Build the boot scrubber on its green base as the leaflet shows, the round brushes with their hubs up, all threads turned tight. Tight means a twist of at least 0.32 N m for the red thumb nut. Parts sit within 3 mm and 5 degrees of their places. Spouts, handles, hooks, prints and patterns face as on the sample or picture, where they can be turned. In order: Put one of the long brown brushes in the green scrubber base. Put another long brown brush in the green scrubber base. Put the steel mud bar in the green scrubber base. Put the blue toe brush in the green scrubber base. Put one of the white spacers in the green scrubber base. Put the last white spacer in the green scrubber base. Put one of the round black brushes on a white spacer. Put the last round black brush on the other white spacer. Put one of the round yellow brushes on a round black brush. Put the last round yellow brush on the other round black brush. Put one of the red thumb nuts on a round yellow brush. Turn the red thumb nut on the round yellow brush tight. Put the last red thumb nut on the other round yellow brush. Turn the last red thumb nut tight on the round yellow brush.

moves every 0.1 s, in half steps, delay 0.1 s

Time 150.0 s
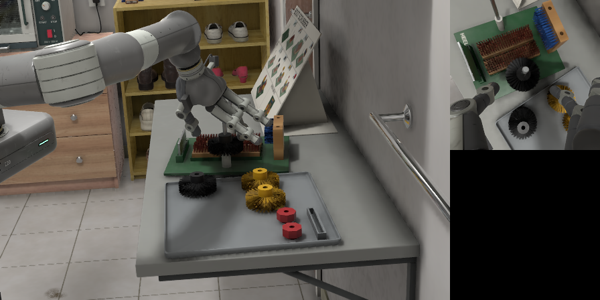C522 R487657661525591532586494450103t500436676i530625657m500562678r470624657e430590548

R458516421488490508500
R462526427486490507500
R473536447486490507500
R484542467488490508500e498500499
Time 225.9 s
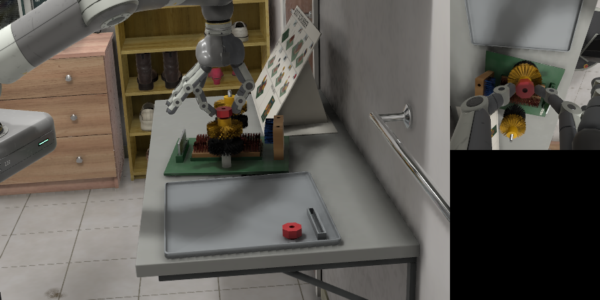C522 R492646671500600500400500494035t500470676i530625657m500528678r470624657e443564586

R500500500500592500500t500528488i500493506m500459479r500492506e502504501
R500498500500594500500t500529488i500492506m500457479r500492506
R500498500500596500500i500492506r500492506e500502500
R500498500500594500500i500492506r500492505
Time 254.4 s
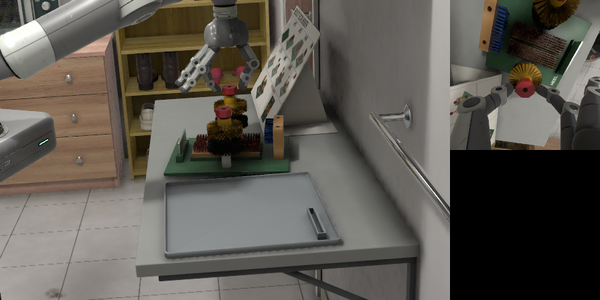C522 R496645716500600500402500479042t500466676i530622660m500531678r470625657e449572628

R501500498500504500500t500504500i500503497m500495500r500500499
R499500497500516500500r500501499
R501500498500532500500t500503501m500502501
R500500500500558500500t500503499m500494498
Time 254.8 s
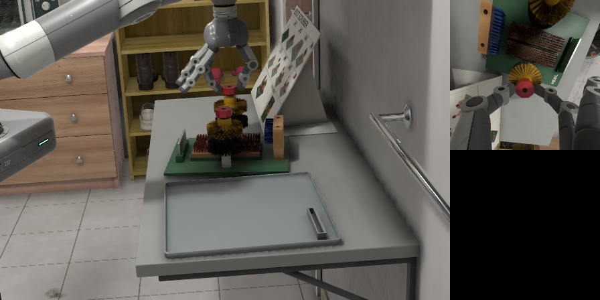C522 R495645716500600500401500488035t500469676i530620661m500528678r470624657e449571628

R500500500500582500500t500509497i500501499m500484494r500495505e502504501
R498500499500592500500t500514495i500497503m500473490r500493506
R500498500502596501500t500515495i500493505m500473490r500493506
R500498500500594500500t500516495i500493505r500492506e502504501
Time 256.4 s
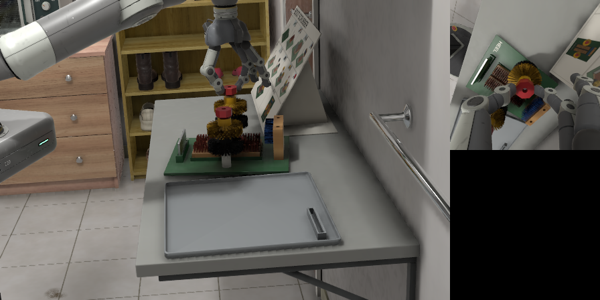C522 R495645716500600500590500543032t500471675i530595676m500526678r470596676e450573628

R501498498500594500500
R499498497500596500500e501504498
R499498497500596500500
R499498497500594500500e503504499
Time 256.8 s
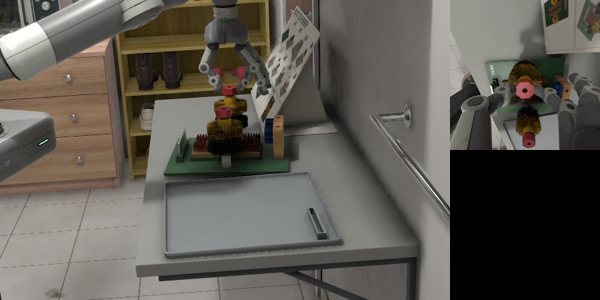C522 R496645716500600500596500472031t500471675i530594676m500526677r470595676e450574628

R498498499500594500500
R498498499500594500500e503504499
R498498499500594500500
R498498499500594500500
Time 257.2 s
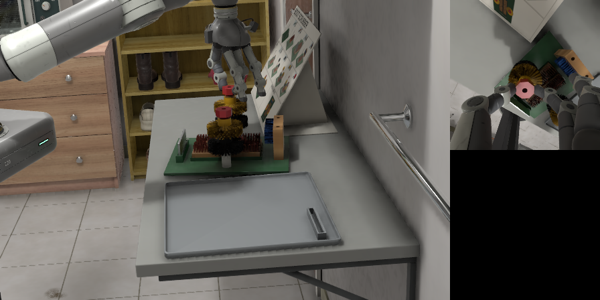C522 R496645716500600500553500415031t500471675i530594676m500526678r470595676e451575627

R498498499500594500500e502504501
R497498501500594500500
R498498499500594500500e503506499
R498498499500586500500
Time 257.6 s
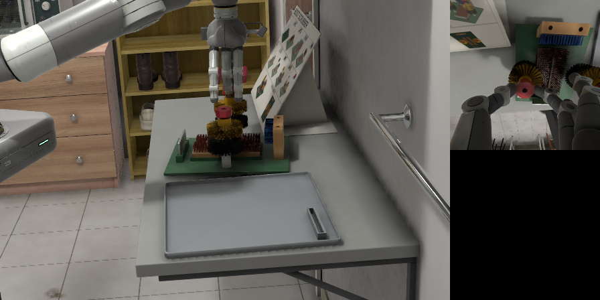C522 R496645716500600500483500402032t500471675i530594676m500526678r470595676e451575627

R500498500500570500500
R499498502500546500500
R499498502500520500500
hold
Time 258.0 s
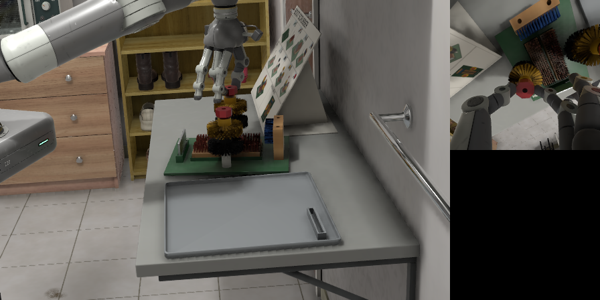C522 R496645716500600500441500419032t500471675i530594676m500526678r470595676e451576627

hold
Rt500509498m500485496
R497498501500496500500t500501500m500498500
R497498501500484500500t500499500m500501500e502504501
R497500501500468500500t500497500m500502500
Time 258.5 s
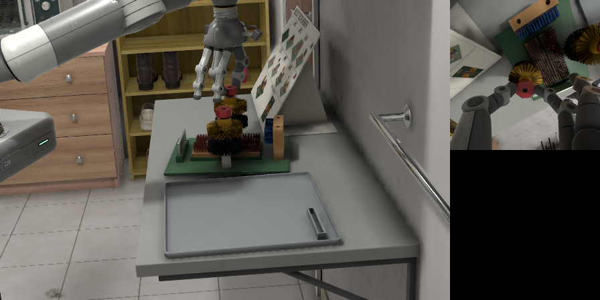C522 R495645716500600500442500418034t500470676i530594676m500527678r470595676e451576627

R500500500500440500500t500496499m500503499
R501500498500416500500t500494500i500507497m500505500r500507497e498496499
R501500498500408500500t500496500i500515492m500505500r500518490
R501500498500406500500i500522488r500520488e500498500
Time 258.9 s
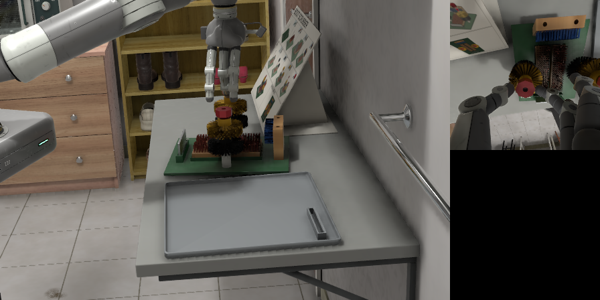C522 R495645716500600500490500401042t500466675i530598674m500532678r470599675e451575627

R500498500500406500500t500498500i500517489r500518488
R501500498500406500500i500513490r500513490
R501500498500406500500i500509493r500509493e499498497
R500498500500406500500
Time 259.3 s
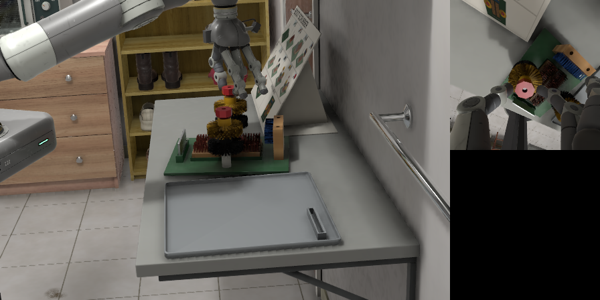C522 R496645716500600500559500419047t500464675i530619662m500534678r470620661e451574628

R500500500500406500500i500504497r500503498e500500500
R500498500500406500500r500501499
R498500499500406500500
R498498499500406500500r500501499e499500497
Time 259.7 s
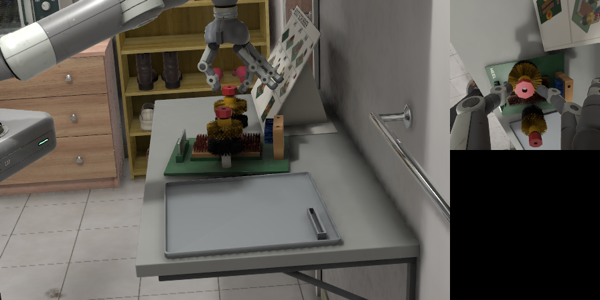C522 R496645716500600500598500479047t500464675i530625657m500534678r470623658e450574628

R500500500500408500500r500503497
R503500499500408500500
R500498500500406500500e499498502
R498500499500406500500
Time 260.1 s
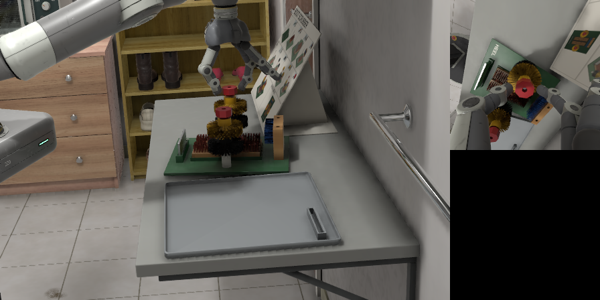C522 R496645716500600500587500549047t500464675i530625657m500534678r470623659e450573628

R500502500500406500500
R500500500500406500500e499500502
R498498499500406500500
R500498500500406500500e500500500
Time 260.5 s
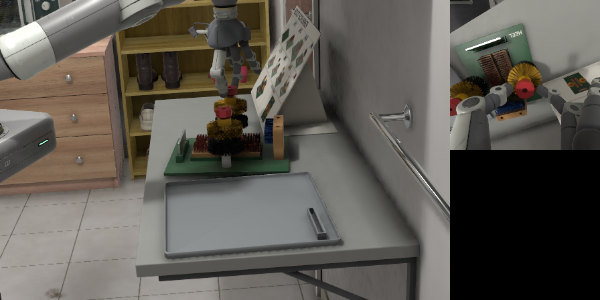C522 R495645716500600500532500595047t500464675i530625657m500534678r470622659e450573628

R500498500500406500500
R500500500498406499500
R500500500498408499500e499500502
R500500500500408500500
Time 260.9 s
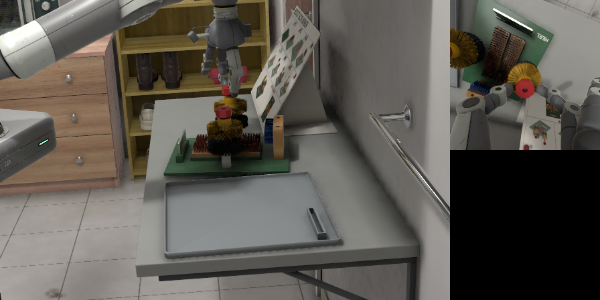C522 R495645716500600500461500592047t500464675i530625657m500534678r470622659e449572628

R501500498500406500500
R500498500500406500500e499500502
R497498501500406500500
R500500500500406500500
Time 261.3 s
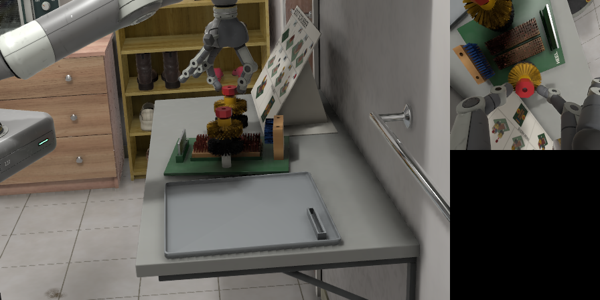C522 R495645716500600500410500543047t500464675i530625657m500534678r470622659e450572628

R501500498500416500500e500500500
R500500500500432500500
R500500500500454500500
R500498500500480500500
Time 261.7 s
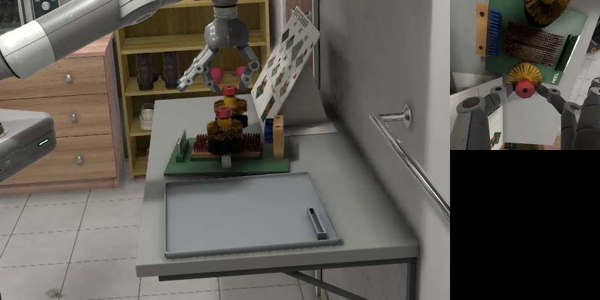C522 R496645716500600500401500486047t500464675i530625657m500534678r470622659e449572628

hold
R500500500
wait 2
Rt500502500m500497500r500502498
Rt500511500m500490500
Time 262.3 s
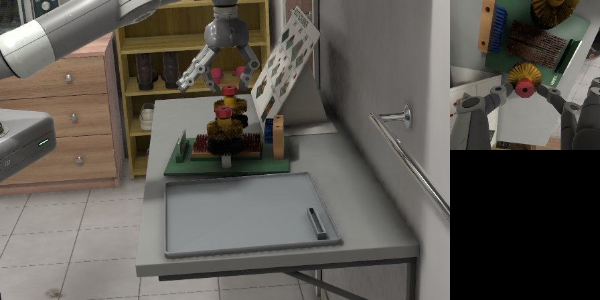C522 R496645716500600500402500481047t500464675i530625657m500534678r470622659e449571629

Rt500503500i500499500m500494499r500502498
R498500499500502500500i500500499m500498500r500503497
R498500499500514500500t500501500i500501499
R500500500500532500500t500507499i500502498m500490498r500502498e503504499
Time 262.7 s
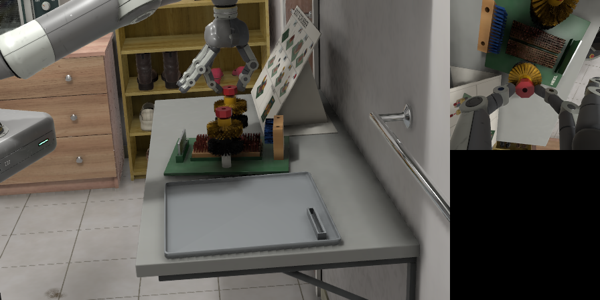C522 R495645716500600500402500482037t500468675i530621660m500528678r470621660e449571629

R500500500500560500500t500514497i500499501m500480494r500499501
R501500498500584500500t500517495i500494505m500473490r500495504e501502498
R500500500498592499500i500492506r500493506
R500500500500594500500t500517494i500492506m500473490r500492506e500502500
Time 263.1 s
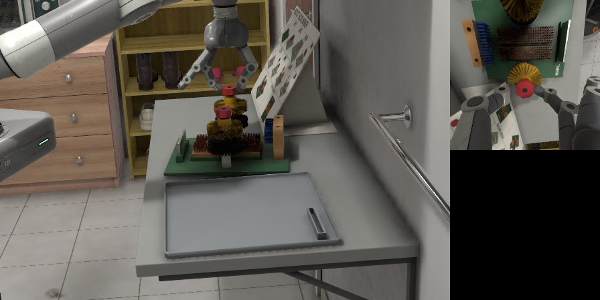C522 R495645716500600500403500525032t500471675i530619662m500526678r470619662e449572628

R501500498500594500500i500494505m500474490r500493505
R499500497500594500500i500494504e503504497
R498500499500594500500
R499500497500594500500i500498501r500501499
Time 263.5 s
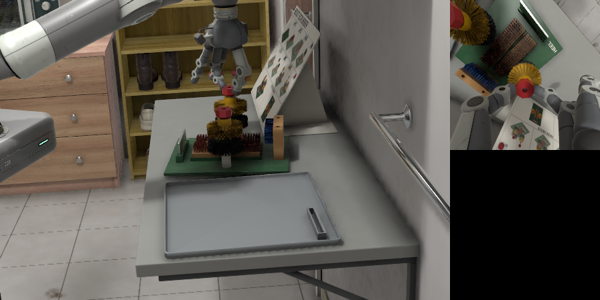C522 R495645716500600500444500583032t500471675i530610669m500526678r470607671e450572629

R498500499500594500500e501504498
R498500499500594500500
R498500499500594500500e503504499
R498500499500596500500
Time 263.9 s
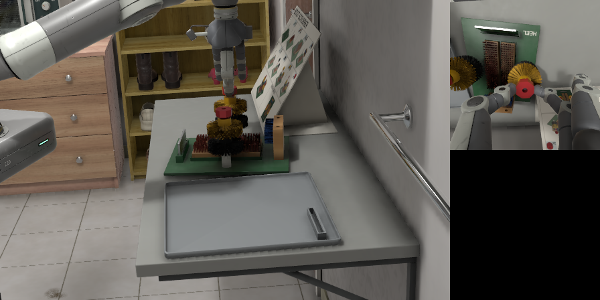C522 R496645716500600500513500599032t500471675i530603673m500526678r470604673e450572628

R498500499500596500500e503504499
R498500499500594500500
R498500499500594500500
R498500499500594500500e503506499
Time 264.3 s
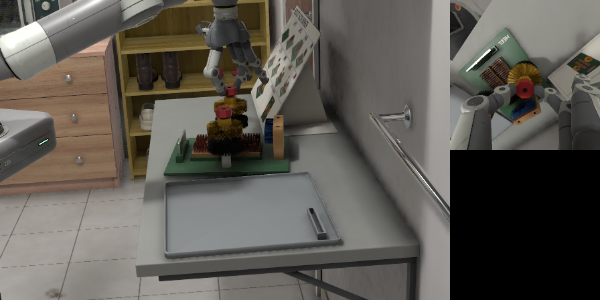C522 R496645716500600500576500564032t500471675i530603673m500526678r470603673e450573628

R500500500500594500500
R500500500500594500500
R498500499500594500500e502504496
R498500499502594501500
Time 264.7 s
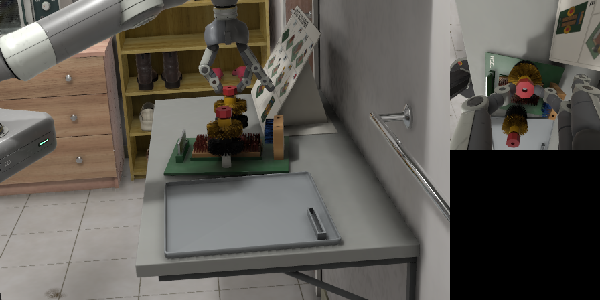C522 R496645716500600500600500497032t500471675i530603673m500526678r470603673e450573628

R500500500502594501500
R500500500500594500500e503506499
R500500500500596500500
R500500500500596500500
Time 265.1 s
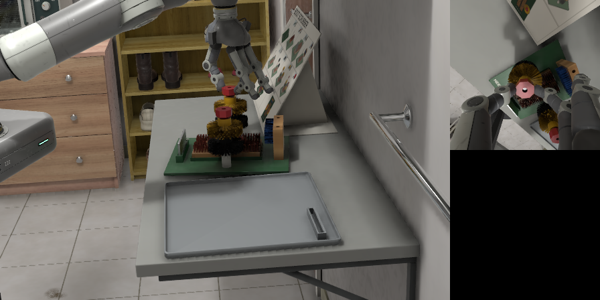C522 R495645716500600500573500432032t500471675i530603673m500526678r470603673e451574627

R500500500500594500500e503508499
R500500500500594500500
R500502500502594501500
R500502500500594500500e503506499
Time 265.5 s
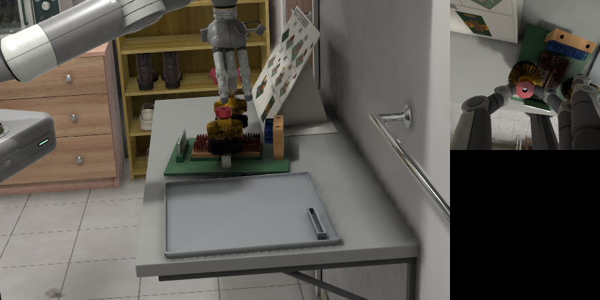C522 R495645716500600500508500400032t500471675i530603673m500526678r470603673e451575627

R500500500500586500500
R500502500500568500500
R500502500500546500500
R500500500500522500500
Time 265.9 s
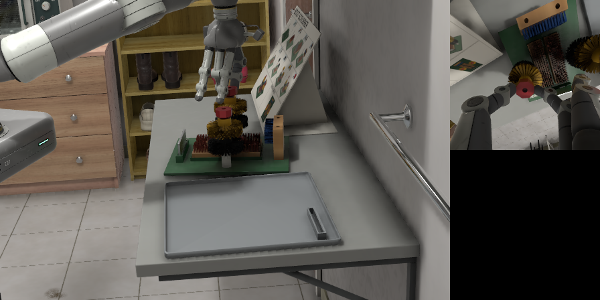C522 R495645716500600500447500415032t500471675i530603673m500526678r470603673e451576627

Re502508495
hold
hold
hold
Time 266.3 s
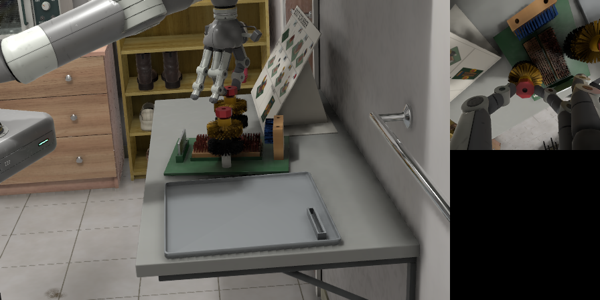C522 R495645716500600500439500421032t500471675i530603673m500526678r470603673e452577627

hold
hold
R500502500
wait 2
Rt500509498i500503498m500485496r500503498
R500502500500496500500t500501500i500501500m500498500r500501500
R500502500500484500500t500499500m500501500
R501504498500468500500t500498500m500502500
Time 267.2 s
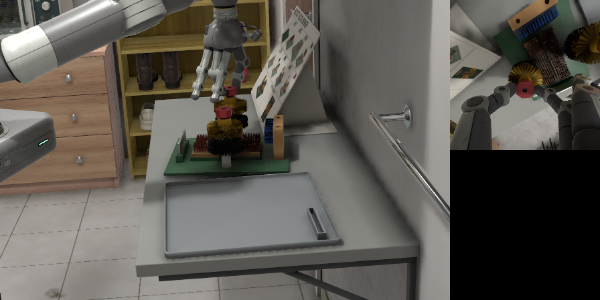C522 R495645716500600500442500419034t500470676i530603674m500527678r470603673e452577627

R501504498502442501500t500496500i500500501m500503500r500500501
R500500500502418501500t500495500i500505497m500505500r500505497e500498496
R500498500501408498500t500495500i500513491m500505500r500512491
R500500500500406500500t500497500i500513490r500513490e497496501
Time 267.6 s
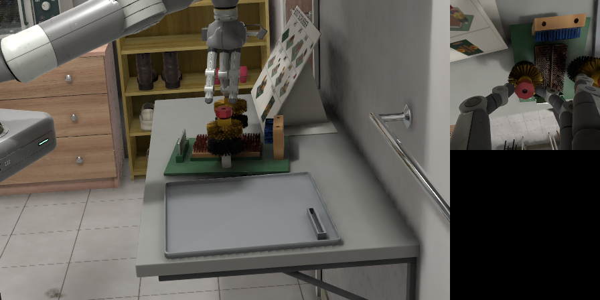C522 R496646716500600500488500401042t500466676i530606672m500532678r470606671e451576627

R498498499500406500500i500508494r500509494
R500500500500406500500i500512490r500515488e499498502
R500498500500406500500i500512490r500511491
R500500500500406500500r500507494e499500502
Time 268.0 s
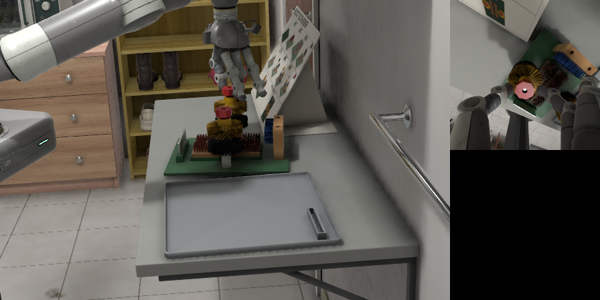C522 R496646716500600500557500418046t500464676i530616664m500534678r470620662e451575627

R498500499500406500500i500508493r500503497
R498500499500406500500i500505496
R500498500500406500500e499498502
R500498500500406500500
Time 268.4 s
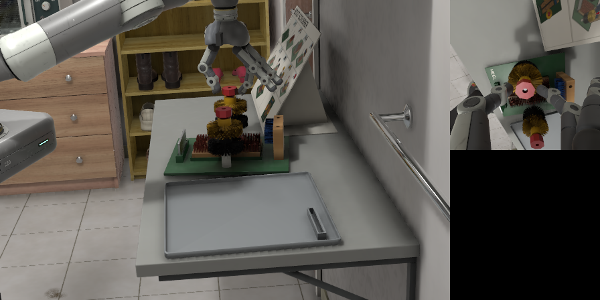C522 R495646716500600500597500477046t500464676i530624658m500534678r470624658e450574628

R501500498500406500500
R500500500500406500500e499500502
R500500500500406500500
R500500500500406500500e501500503
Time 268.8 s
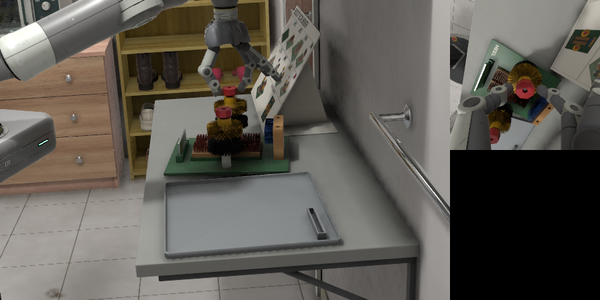C522 R495646716500600500588500548046t500464676i530625657m500534678r470624657e450574628

R498498499500406500500
R498500499500406500500
R500500500500406500500e499500502
R500500500498408499500
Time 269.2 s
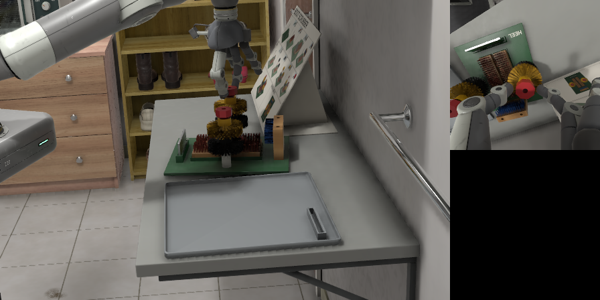C522 R495646716500600500534500594046t500464676i530625657m500534678r470624657e450573628

R501500498498408499500e499500502
R500498500500406500500
R500500500500406500500
R500500500500406500500e500498500
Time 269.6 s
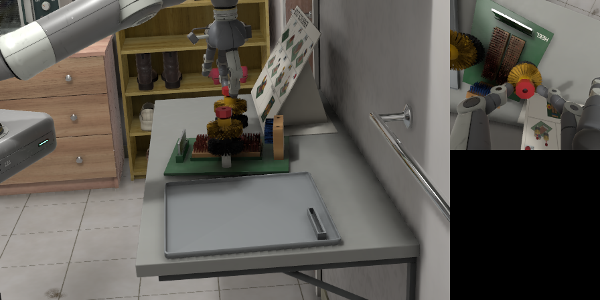C522 R496646716500600500463500593046t500464676i530625657m500534678r470624657e450573628

R500498500500406500500
R501500498500406500500e501500498
R498500499500406500500
R500500500500406500500e500500500
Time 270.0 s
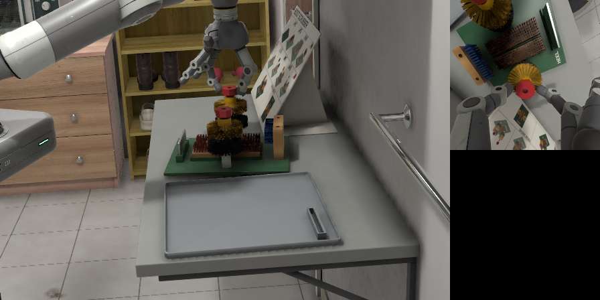C522 R495646716500600500410500544046t500464676i530625657m500534678r470624657e450572628

R500498500500414500500
R500498500500432500500
R500498500500456500500
R500500500500480500500
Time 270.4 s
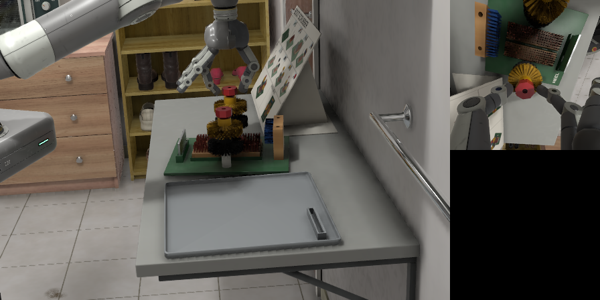C522 R495646716500600500401500487046t500464676i530625657m500534678r470624657e449571628

hold
hold
hold
Rt500507500m500492500
Rt500501500m500497499
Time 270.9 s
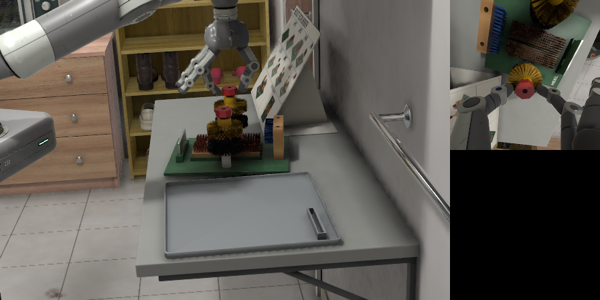C522 R496646716500600500402500482046t500464676i530625657m500534678r470624657e449571628

Rt500507498i500497503m500489497r500496503e503506499
R500500500500504500500t500504500i500500499m500495500r500501500
R500500500500516500500i500500499m500501501
R499498502500532500500t500501500i500501499m500497500r500502499
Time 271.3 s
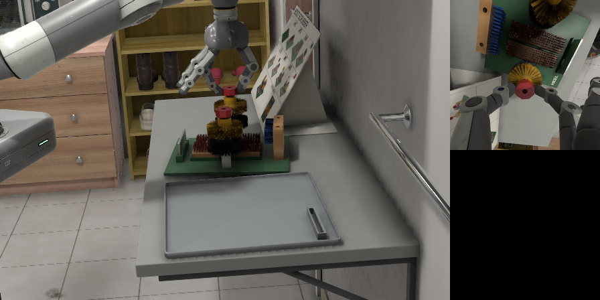C522 R496646716500600500401500485035t500469675i530623658m500528678r470623658e450572628

R499500502500558500500t500507498i500497503m500486496r500495504e501502503
R500500500500582500500t500513496i500494505m500476492r500493506
R500500500500594500500t500515495i500493506m500475490r500493506e502502501
R500498500498594499500t500517495i500492506m500474490r500492506
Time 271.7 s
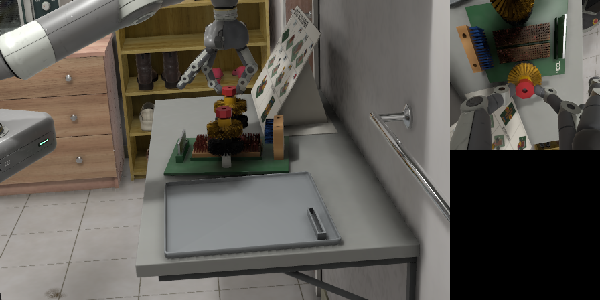C522 R495646716500600500406500534032t500470675i530620661m500526678r470619661e449572628

R501498498500594500500i500492506r500492506e501502498
R501498498501594498500i500492506r500492506
R501498498500594500500i500492505r500492505e501504498
R500498500500596500500i500492505r500492505
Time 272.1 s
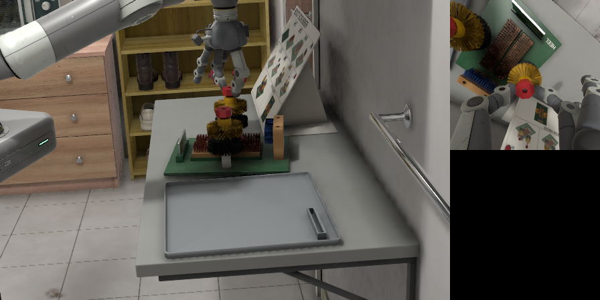C522 R495646716500600500453501588032t500471675i530611668m500526677r470611668e450572629

R500498500500594500500i500492505r500493504e501502498
R498498499500594500500i500492505r500493504
R500498500500594500500i500492504e501504498
R498498499500594500500
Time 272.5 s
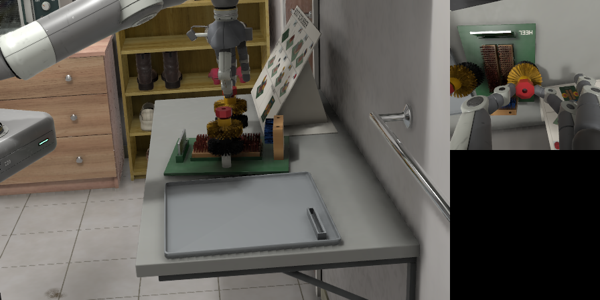C522 R496646716500600499524501597032t500471675i530601674m500526677r470602674e450573629

R498498499500594500500r500497501
R498498499500594500500i500497501e502504496
R498498499500594500500
R500498500500594500500r500497501
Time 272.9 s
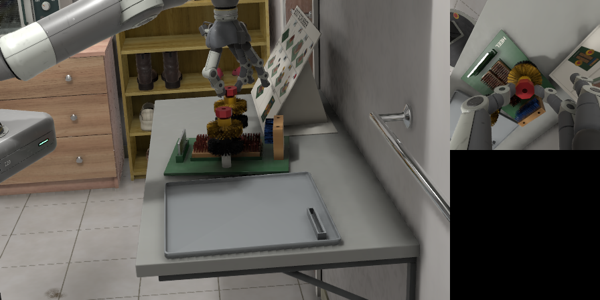C522 R496646716499600500583501556032t500471675i530596676m500526677r470598675e450573628

R497498501500594500500e502504496
R497498501501594498500
R499498502500594500500
R499498502500594500500e502506496
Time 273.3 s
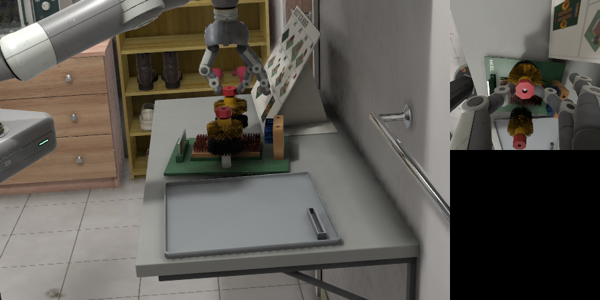C522 R496646716500600500599500487032t500471675i530595676m500526677r470595676e450574628

R499498502501594498500
R499498502500594500500
R499498502500594500500e502506496
R499498502501594498500
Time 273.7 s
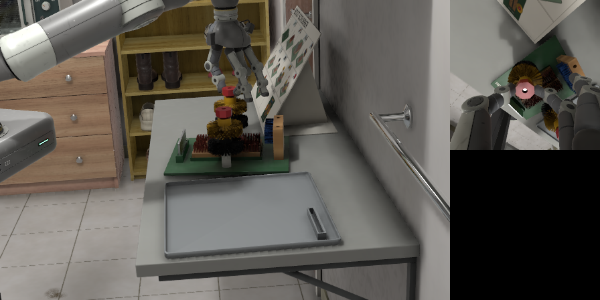C522 R495646716500600500565500424032t500471675i530595676m500526677r470595676e451574628

R500496500501594498500
R499496502500594500500e502508496
R499498502502594501500
R500498500502594501500
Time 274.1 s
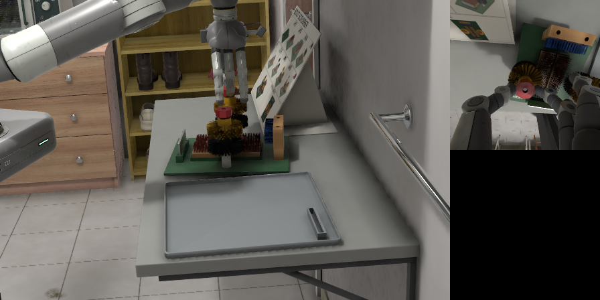C522 R495646716500600500498500400032t500472675i530595676m500527678r470595676e451576627

R500496500500586500500
R500496500500570500500e502504501
R500498500500546500500
R500496500500520500500
